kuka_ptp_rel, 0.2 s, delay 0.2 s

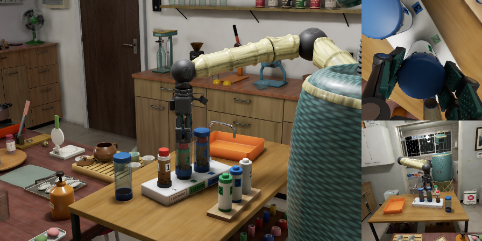R joints 109 30 73 102 105 80 -157, 724 -26 1094, -1 0 -100, -71 71 1, 59. Torso joints 712. Base. Camera -454 936 1616, 74 -60 -29, -63 -78 -1

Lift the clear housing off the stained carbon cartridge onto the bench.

PTP_REL {A1 0.83, A2 -0.06, A3 0.48, A4 -0.29, A5 0.88, A6 0.82, A7 -0.22}
GRIP(50.0)
